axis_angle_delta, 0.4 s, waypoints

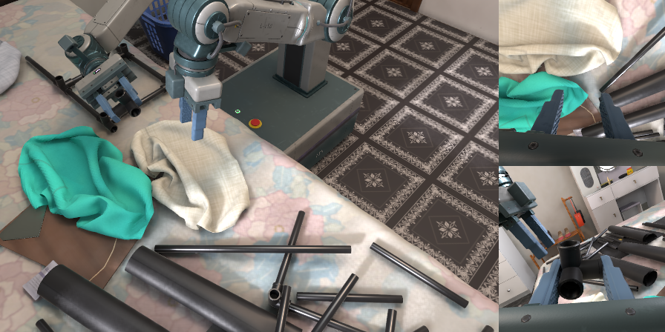R 680 156 227, 18 98 0, 92 -17 -34, 43. L 627 297 241, 17 -4 -98, 28 96 1, 42. Camera 914 726 744, -45 -44 -78, -70 71 0

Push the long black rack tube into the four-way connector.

right position: -0.4 0.0 -0.4; rotation: 0.17 0.99 0.01 20.8; gripper: 3.3
left position: -3.1 9.6 -4.4; rotation: 0.06 0.08 -1.00 10.8
